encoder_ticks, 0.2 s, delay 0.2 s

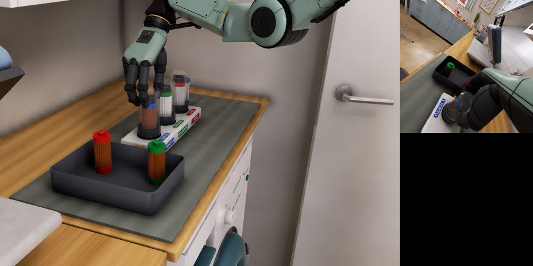R joints 5 42 58 37 -110 -101, 667 58 151, 0 0 -100, -27 96 0, 49, tips 20 22 149, 31 90 150, 8 90 150, -14 52 67. Torso joints 825. Camera -35 692 474, 59 -70 -41, -75 -66 4
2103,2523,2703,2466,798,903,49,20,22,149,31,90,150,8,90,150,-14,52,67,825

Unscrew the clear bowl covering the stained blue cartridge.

2108,2511,2725,2472,813,941,52,20,21,149,31,91,150,8,92,150,-14,51,68,825
